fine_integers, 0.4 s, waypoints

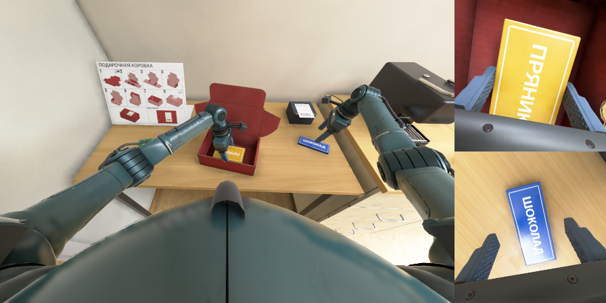R 592 -421 880, 11 22 -97, 88 -48 -1, 84. L 515 -8 837, -8 -24 -97, -97 25 1, 83. Base. Head 0 52. Camera 105 0 1371, 62 0 -79, 0 -100 0
59155,-42130,88004,-25772,-15258,-3133,8397,51464,-828,83728,17907,-23176,2086,8250,0,0,0,-3,9073

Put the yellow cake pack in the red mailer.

59144,-42132,88007,-25771,-15257,-3134,8397,51450,-814,82265,18006,-23107,2119,9850,4,-1,-1,12,9070
